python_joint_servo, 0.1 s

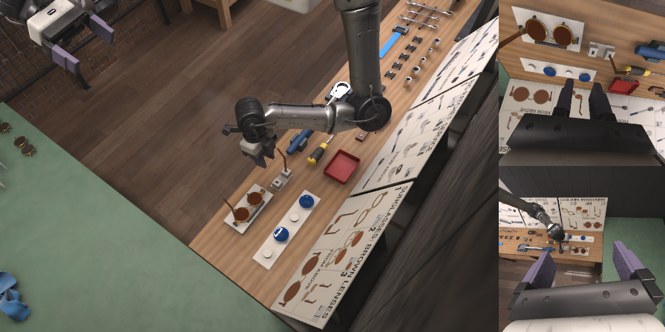R joints 70 22 -38 84 107 -87 134, 568 -49 630, -14 85 -51, 98 21 7, 94. L joints 12 26 -37 116 21 -114 -48, 372 197 196, 1 19 -98, -100 0 -1, 28. Torso joints 630. Camera 804 602 1070, -37 -41 -84, -61 78 -11
right.servo_j([1.216, 0.383, -0.666, 1.472, 1.860, -1.517, 2.344])
right.gripper.move(0.094)
left.servo_j([0.209, 0.454, -0.651, 2.020, 0.358, -1.996, -0.831])
left.gripper.move(0.028)
torso.move(0.630)

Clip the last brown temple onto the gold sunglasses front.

left.servo_j([0.090, 0.505, -0.671, 2.155, 0.323, -2.008, -0.767])
